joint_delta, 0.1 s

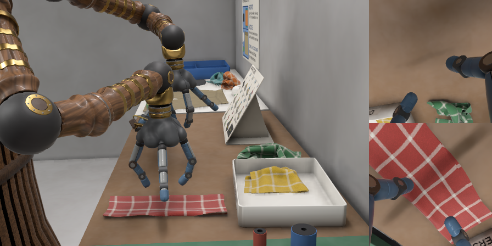R joints 62 52 -112 124 47 -96 61, 466 -153 81, 0 0 -100, 99 10 0, 76, tips 0 -48 179, 143 0 160, 0 47 179, -146 0 157. L joints 56 75 -111 129 62 -83 19, 494 187 159, 4 1 -100, -53 85 -2, 70, tips 0 45 179, 146 0 158, 0 -45 179, -146 0 157. Torso joints 459. Base. Camera 589 -1220 522, -6 97 -26, 100 5 -4

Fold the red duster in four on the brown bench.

R514480479492474505537499t500500500i503500497m500500500r499500500 L523509514466530509479499t500500500i500500500m500500500r500500500 B500500500
